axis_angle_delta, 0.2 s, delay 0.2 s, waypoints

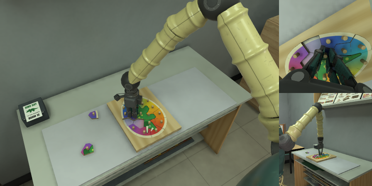R 722 -253 48, 0 0 -100, 32 -95 0, 15. Camera 284 319 944, 39 -57 -72, -84 -55 -2

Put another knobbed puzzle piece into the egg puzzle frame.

position: 0.8 0.6 3.0; rotation: 0.00 -0.01 1.00 5.5; gripper: 2.4
